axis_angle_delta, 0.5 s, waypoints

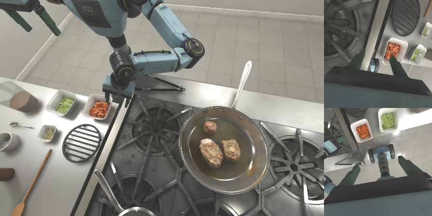R 357 3 369, 0 0 -100, 0 -100 0, 110. L 451 226 116, 26 -34 -91, 10 -92 37, 70. Camera 675 539 666, -40 -19 -90, -27 96 -8

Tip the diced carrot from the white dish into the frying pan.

right position: 0.0 0.0 0.0
left position: 0.1 -3.7 -0.8; rotation: -0.73 -0.27 -0.62 1.8
